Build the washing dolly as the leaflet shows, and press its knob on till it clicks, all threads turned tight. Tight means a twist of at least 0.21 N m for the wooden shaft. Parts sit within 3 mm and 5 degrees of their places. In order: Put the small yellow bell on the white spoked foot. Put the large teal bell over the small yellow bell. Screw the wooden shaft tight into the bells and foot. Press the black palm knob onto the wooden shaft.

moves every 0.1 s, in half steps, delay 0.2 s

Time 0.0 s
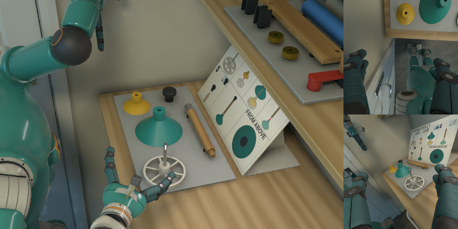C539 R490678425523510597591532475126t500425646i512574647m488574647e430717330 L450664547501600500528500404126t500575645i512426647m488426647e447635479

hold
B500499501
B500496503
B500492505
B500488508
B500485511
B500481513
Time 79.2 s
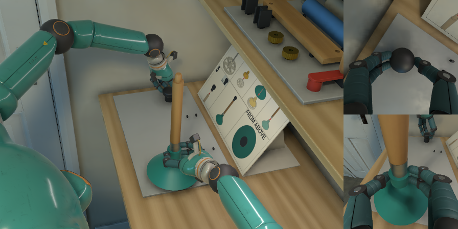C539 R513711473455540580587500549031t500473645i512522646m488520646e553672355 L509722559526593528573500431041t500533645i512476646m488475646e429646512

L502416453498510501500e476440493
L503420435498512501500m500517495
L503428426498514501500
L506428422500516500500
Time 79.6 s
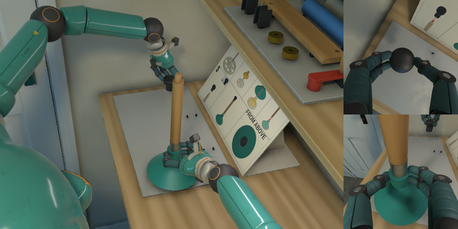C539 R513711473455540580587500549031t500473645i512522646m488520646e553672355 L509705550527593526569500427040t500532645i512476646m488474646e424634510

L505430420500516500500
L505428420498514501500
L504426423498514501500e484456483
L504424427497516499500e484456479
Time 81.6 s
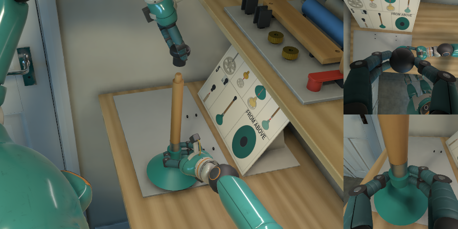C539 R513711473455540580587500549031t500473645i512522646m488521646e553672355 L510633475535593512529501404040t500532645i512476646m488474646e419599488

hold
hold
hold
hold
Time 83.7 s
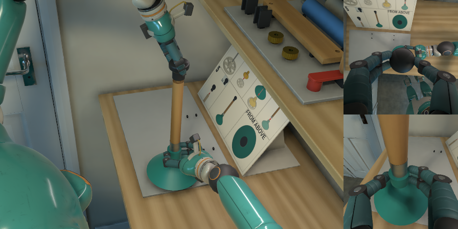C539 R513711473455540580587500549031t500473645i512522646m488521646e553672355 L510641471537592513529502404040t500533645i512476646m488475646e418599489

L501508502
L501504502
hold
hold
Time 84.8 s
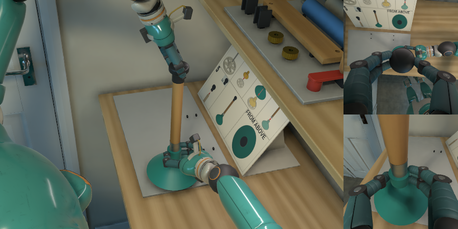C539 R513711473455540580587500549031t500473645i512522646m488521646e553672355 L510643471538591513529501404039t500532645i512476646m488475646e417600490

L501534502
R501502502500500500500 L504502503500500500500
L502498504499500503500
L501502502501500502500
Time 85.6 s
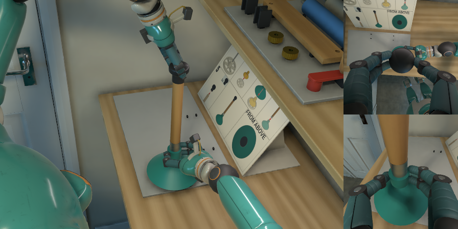C539 R513711473456540580587500548031t500473645i512522646m488521646e553672355 L510643471539591513529501404039t500531644i512476646m488474646e417600490

Rt500512497i500491497m500492498 L499502503501500502500t500482495i500514496m500515496
R500500500t500499500i500500501m500500501 L499504503t500501500i500501500m500500501
Rt500498500i500501500m500501500 Lt500501500i500499500m500498500
R501498502t500497500i500502500m500502500 Lt500502500i500497500m500497500
R508486489t500497499i500503499m500504499 L495486498t500502500i500496500m500496500
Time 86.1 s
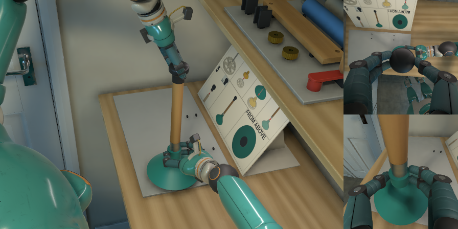C539 R513711473456540580587500548035t500470645i512523647m488522647e553672355 L510643472538592513529502404043t500534645i512475646m488473647e418600490

R518468470t500492500i500511500m500512500 L486456496t500508500i500487500m500489500
R525452455t500489500i500514500m500515500 L470434496t500519500i500480500m500481500
R528444446t500493500 L452436503498500501500t500523501i500475501m500475500
R528446451t500497500m500507500 L444450514t500520501i500477500m500477500e462502514
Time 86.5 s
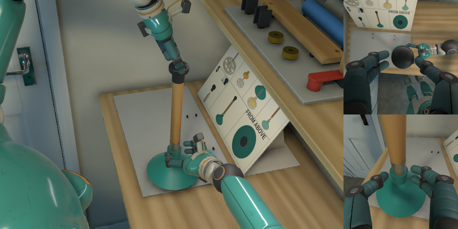C539 R516707469456540580587500548047t500465645i512530646m488529646e554671351 L508637471538592513529502404056t500539645i512467646m488466647e417599489

R524456460 L446470518t500510500e461510521
R518466470 L455486517e467512520
R515472476 L465492514e478514519
R509484484 L480496509e490514515
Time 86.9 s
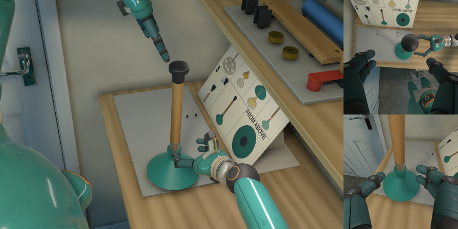C539 R521695458456540580588500548061t500460645i512538646m488538646e553664337 L495627474538592513529502404103t500561646i512441647m488441647e407600492

L491498505i500499500
L498500501
hold
hold
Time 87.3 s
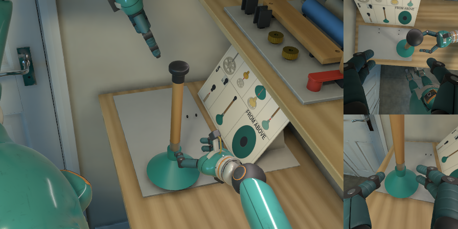C539 R523693456456540580587500548061t500460645i512538646m488538646e553663335 L492627476538592513529502404104t500561645i512440647m488440647e405602494

hold
hold
hold
hold
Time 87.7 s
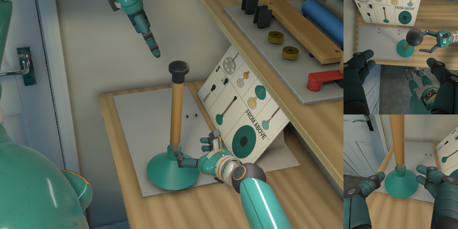C539 R522693456456540580587500549061t500460645i512538646m488538646e553664335 L492626475538592513529502404104t500561645i512440647m488440647e405601494

hold
hold
hold
hold
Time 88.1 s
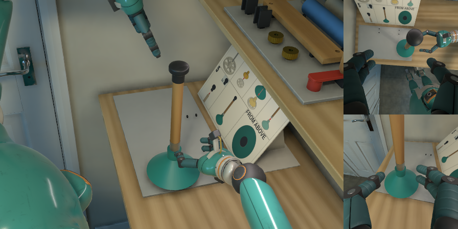C539 R523693456456540580587500549061t500460645i512538646m488538646e553664335 L492627475538592513529502404104t500561645i512440647m488440647e406601494

done
